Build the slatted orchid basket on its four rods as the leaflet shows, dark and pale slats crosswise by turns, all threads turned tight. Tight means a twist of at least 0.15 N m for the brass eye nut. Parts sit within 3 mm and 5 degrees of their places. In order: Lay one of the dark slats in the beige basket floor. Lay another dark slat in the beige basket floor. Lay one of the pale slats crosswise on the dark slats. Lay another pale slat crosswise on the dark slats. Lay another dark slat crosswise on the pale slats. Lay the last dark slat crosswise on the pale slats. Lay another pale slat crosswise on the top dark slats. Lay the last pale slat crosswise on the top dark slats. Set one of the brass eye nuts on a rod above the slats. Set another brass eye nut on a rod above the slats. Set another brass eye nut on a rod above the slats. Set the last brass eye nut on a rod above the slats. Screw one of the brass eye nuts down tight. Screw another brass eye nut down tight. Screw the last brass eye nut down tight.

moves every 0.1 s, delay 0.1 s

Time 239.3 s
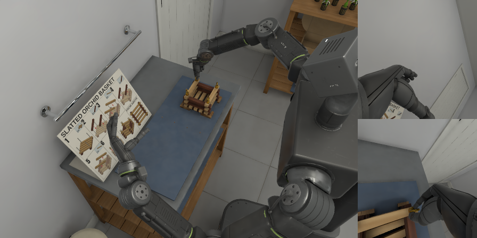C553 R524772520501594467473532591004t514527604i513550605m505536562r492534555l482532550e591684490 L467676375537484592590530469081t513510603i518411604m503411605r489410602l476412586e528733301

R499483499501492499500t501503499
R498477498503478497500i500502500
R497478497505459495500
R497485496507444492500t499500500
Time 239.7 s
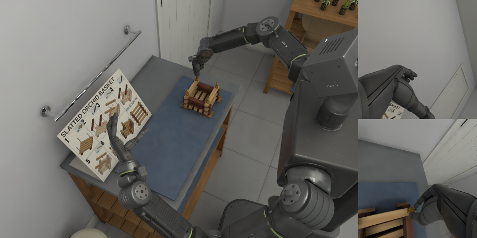C553 R524767521508595469461531587002t515529604i513551605m505536562r492534555l482532550e593682490 L467676375537484592590530469081t513510603i518411604m503411605r489410602l476412586e528733301

R497491495507436491500t498498501
R498496495508433491500t498497501
R499499494508432491500e492504498
R500500494508431491500e490504498
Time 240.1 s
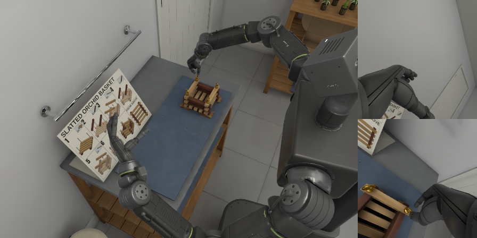C553 R523764520530595488420532550004t513528604i513552605m505536562r492534555l482532550e593682490 L467676376537484592590530469081t513510603i518411604m503411605r489410602l476412586e528733301

R500499494508431491500e492503497
R501499494508431491500e493504497
R502499494508431491500e492506498
R504500495508431491500e493504498
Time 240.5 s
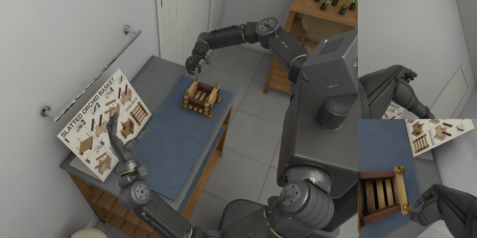C553 R523764520535590524410540483005t513527604i513552605m505536562r492534555l482532550e591683490 L467676376537484592590530469081t513510603i518411604m503411605r489410602l476412586e527733301

R505500496508432491500
R505500497508432491500
R505500497508432490500
R505500498508431490500
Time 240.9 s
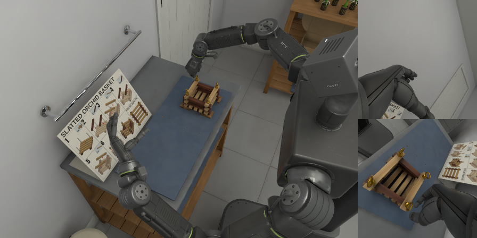C553 R524765520508583555459553426005t513527604i513552605m505536562r492534555l482532550e590685489 L467676375537484592590530469081t513510603i518411604m503411605r489410602l476412586e528733301

R505499499508431490500e498499499
R505499499508432491500e500496500
R505499501508432491500e501496500
R505500501507439492500e500498501
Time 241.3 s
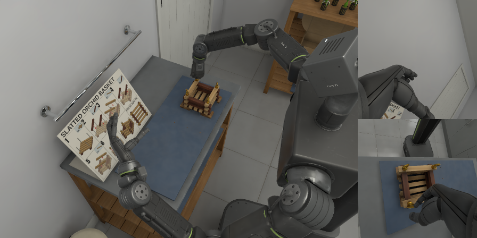C553 R524765519476579556520561423005t513527604i513552605m505536562r492534555l482532550e590684489 L467676376537484592590530469081t513510603i518411604m503411605r489410602l476412586e528733301

R504502501506451493500
R503508500504468495500
R501517500502483497500
R500520499500505501500
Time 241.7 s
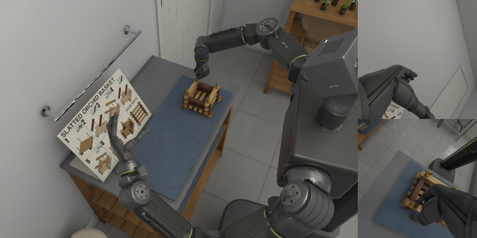C553 R524765520453579540564561454005t513527604i513552605m505536562r492534555l482532550e591684490 L467676375537484592590530469081t513510603i518411604m503411605r489410602l476412586e527733301

R499516497497531504500
R498508496494552507500
R497502496493564509500e492504497
R496500497492568510500i499502501e492502498
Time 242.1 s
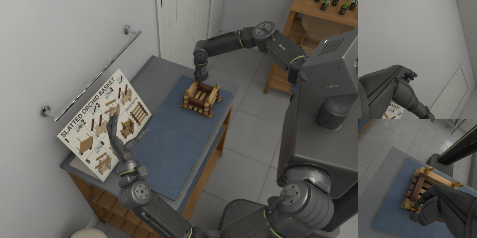C553 R524771520461579548550562439004t513527604i514550604m505536562r492534555l482532550e589687489 L467676375537484592590530469081t513510603i518411604m503411605r489410602l476412586e527733301

R494500498492569510500
R494500499492569510500i499502501
R494500501492569510500i498504502
R495500502492569510500
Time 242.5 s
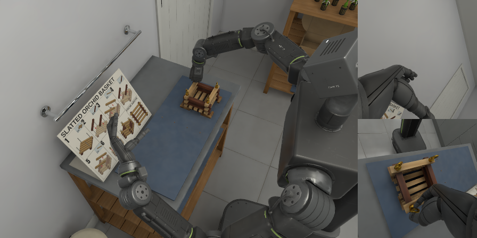C553 R524771519500582558477556421005t513526605i514550605m505536562r492534555l482532550e587688488 L467676375537484592590530469081t513510603i518411604m503411605r489410602l476412586e527733301

R496500503492569510500e498499500
R497499504492569510500i498505501e501495500
R497498504492568510500i499503500e500495501
R499498504493568510500t501502500e504495501
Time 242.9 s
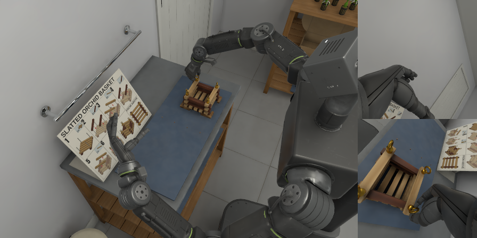C553 R523772520528587541425546452008t512525605i512555607m505536562r492534555l482532550e587687488 L467676375537484592590530469081t513510603i518411604m503411605r489410602l476412586e527733301

R500498503493568510500e502496502
R501498503493564510500t502503499i499498499
R501498502494557509500t503504499i500497499
R501492501495540505500i500496499
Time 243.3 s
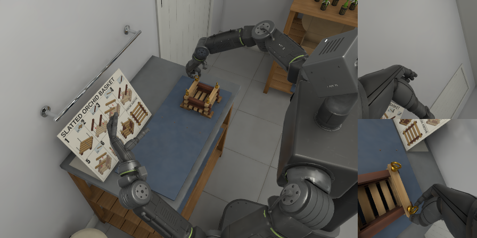C553 R524772520536593502409534524009t510525605i512556606m505536562r492534555l482532550e589685489 L467676376537484592590530469081t513510603i518411604m503411605r489410602l476412586e527733301

R500483499497517499500t504504499i500496499
R498477496500488493500t504505499i500496499
R498477494504460488500i500495499e489491497
R499484492506441485500t501501500
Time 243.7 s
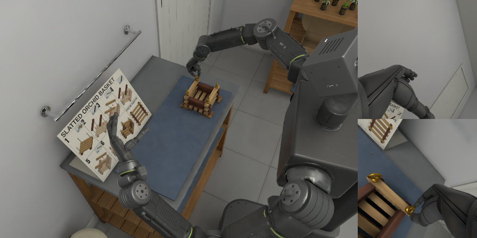C553 R523767520537593494414536536004t514528604i513553605m505536562r492534555l482532550e589683489 L467676376537484592590530469081t513510603i518411604m503411605r489410602l476412586e527733301

R500490492508431484500t499498501i500499500
R501496491510428483500i500501500
R503498491511427483500e492497497
R505499492513427484500t499499500
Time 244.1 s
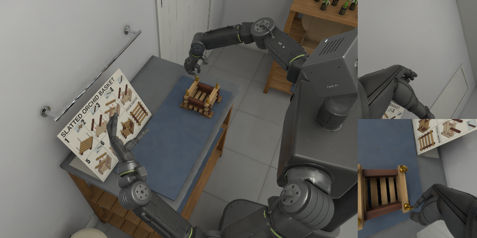C553 R523764519543585530415550481004t513527604i513551605m505536562r492534555l482532550e586683488 L467676375537484592590530469081t513510603i518411604m503411605r489410602l476412586e528733301

R507498493514427485500
R508499494515427487500
R509499495515427488500e517495506
R510499497515427489500e523493506
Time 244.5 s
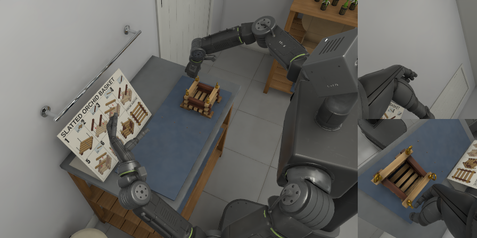C553 R524763519514571569464568436005t513526605i513552605m505536562r492534555l482532550e588681489 L467676375537484592590530469081t513510603i518411604m503411605r489410602l476412586e528733301

R510499499515427490500
R511498502515427492500
R510498504515426494500
R508498504512435496500
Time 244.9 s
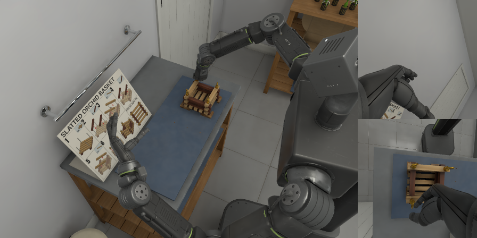C553 R525763519453559566532581450005t513526605i513552605m505536562r492534555l482532550e600679492 L467676375537484592590530469081t513510603i518411604m503411605r489410602l476412586e528733301

R506498503509452497500
R504498502506468498500
R502498502504478499500
R501498501503481499500
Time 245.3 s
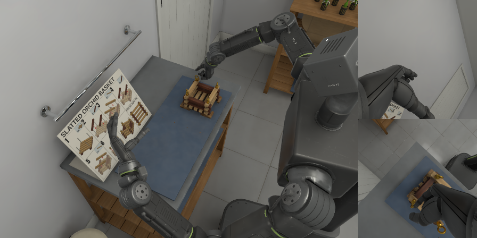C553 R526762519427556539553583481005t513526605i513552605m505536562r492534555l482532550e606679492 L467676376537484592590530469081t513510603i518411604m503411605r489410602l476412586e528733301

R502498501503482500500
R501499500502481500500e496490500 Le499501501
R502499501502485500500e490483500 Le499501500
R501497502
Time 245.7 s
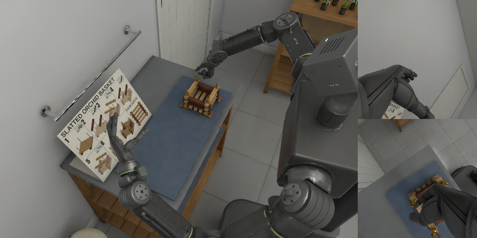C553 R526762519420556524556583496005t513526605i513552605m505536562r492534555l482532550e608679492 L467676376537484592590530469081t513510603i518411604m503411605r489410602l476412586e528733301

hold
hold
hold
hold
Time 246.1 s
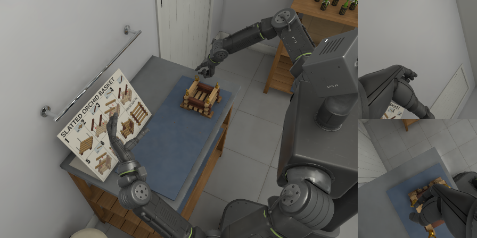C553 R526762520419555518556583501005t513526605i513552605m505536562r492534555l482532550e606675492 L467676375537484592590530469081t513510603i518411604m503411605r489410602l476412586e527733301

Re494496499
R501499498501499500500
Re493493499
hold
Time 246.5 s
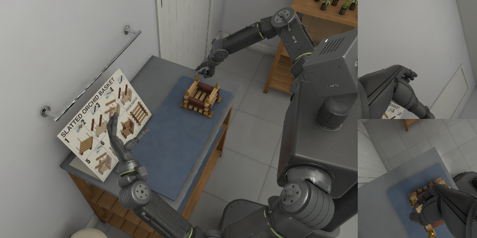C553 R526762520419555518556583502005t513526605i513552605m505536562r492534555l482532550e606674492 L467676376537484592590530469081t513510603i518411604m503411605r489410602l476412586e527733301

hold
R501499499
hold
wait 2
R500499497 L500500497 B500499500
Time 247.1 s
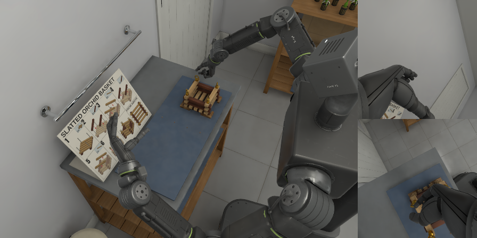C553 R526762520419555518556583502005t513526605i513552605m505536562r492534555l482532550e605673492 L467676376537484592590530469081t513510603i518411604m503411605r489410602l476412586e527733301

R500499496 L500500496 B500498500
R500499495 L500499495 B500497500
R500499495 L500499494 B500496500
R499499493 L499499493 B500494500
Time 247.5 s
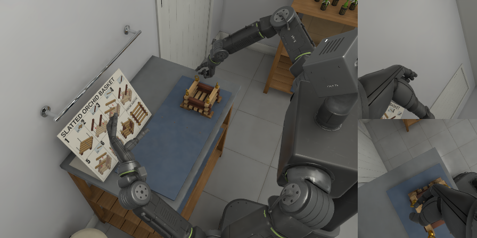C553 R526762519419555518556583502005t513526605i513552605m505536562r492534555l482532550e605673493 L467676375537484592590530469081t513510603i518411604m503411605r489410602l476412586e528733302

R498499491 L499499491 B500493500
R498499490 L498499491 B500492500
R498499489 L498500489 B500492500
R497499488 L497500488 B500491500
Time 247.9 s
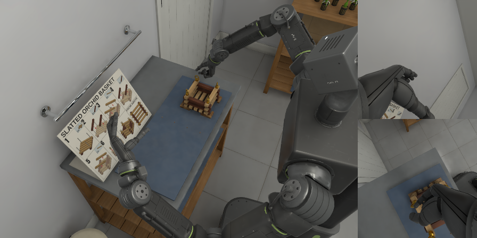C553 R526762520419555518556583502005t513526605i513552605m505536562r492534555l482532550e605673495 L467676376537484592590530469081t513510603i518411604m503411605r489410602l476412586e528733303

R497499486 L497500486 B500490500
R496499485 L497499485 B500488500
R496499485 L497499485 B500487500
R496499484 L496499484 B500487500
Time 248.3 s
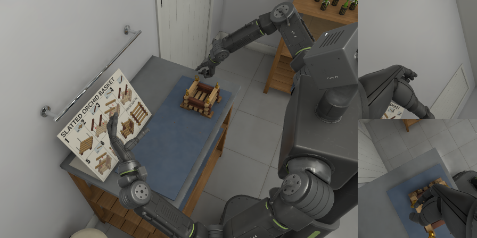C553 R526762520419555518556583502005t513526605i513552605m505536562r492534555l482532550e606673499 L467676376537484592590530469081t513510603i518411604m503411605r489410602l476412586e530732306

R496499483 L496499483 B500487500
R496499481 L495499481 B500486500
R495499481 L495499480 B500485500
R495499481 L495499481 B500484500
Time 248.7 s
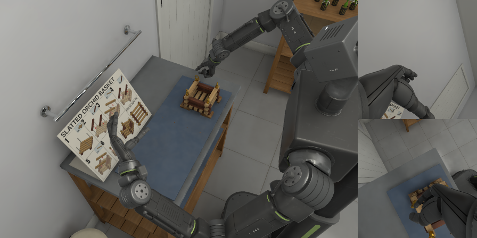C553 R527762520419555518557582502005t513526605i513552605m505536562r492534555l482532550e606672506 L467676376537484592590530469081t513510603i518411604m503411605r489410602l476412586e532731310

R495499481 L495499481 B500484500
R494499479 L495500480 B500483500
R494499478 L495500479 B500483500
R494499478 L495500478 B500483500
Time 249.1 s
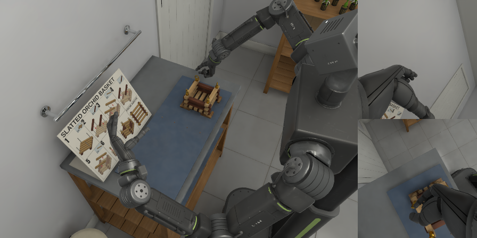C553 R527762520419555518556583502005t513526605i513552605m505536562r492534555l482532550e606672511 L467676376537484592590530469081t513510603i518411604m503411605r489410602l476412586e533731314

R495499478 L494499478 B500483499
R494499478 L494499477 B500482499
R494499478 L494499478 B500482500
R494499478 L495499479 B500482500
